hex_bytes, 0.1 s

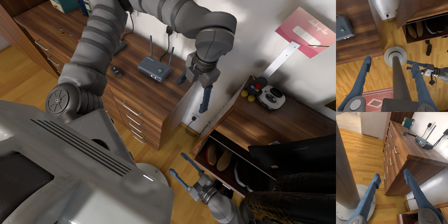R 112 750 119, -58 42 70, 54 -44 71, 74. L 128 490 320, 0 100 0, 54 0 -84, 124. Camera 1621, 8 89 45, 100 -9 0

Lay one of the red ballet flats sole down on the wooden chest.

7277E57FD7447F08A4680800800800800800800000
